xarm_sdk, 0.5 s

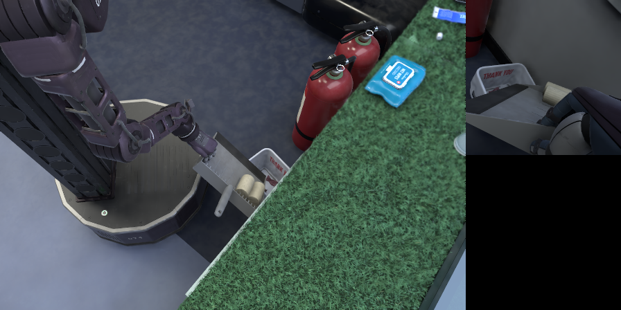R 271 -52 357, -8 9 -99, 86 -49 -12, 0, tips 11 31 104, 18 42 105, 4 40 104, -11 38 101, -23 43 91. Camera 305 -571 1361, 4 44 -90, 100 -10 0
arm.set_servo_cartesian([270.7, -51.8, 357.5, -173.3, -2.3, 59.9])
arm.set_gripper_position(0)
arm.move_thumb(11.1, 30.6, 103.8)
arm.move_index(18.1, 42.2, 105.3)
arm.move_middle(4.2, 39.6, 103.8)
arm.move_ring(-11.0, 37.6, 101.4)
arm.move_little(-23.0, 43.0, 91.0)

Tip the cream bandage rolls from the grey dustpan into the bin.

arm.set_servo_cartesian([270.3, -43.3, 360.8, -177.7, 4.9, 56.0])
arm.move_thumb(7.2, 61.3, 87.5)
arm.move_index(16.0, 27.4, 97.9)
arm.move_middle(4.2, 28.7, 95.8)
arm.move_ring(-7.7, 28.2, 95.8)
arm.move_little(-24.0, 43.0, 91.0)
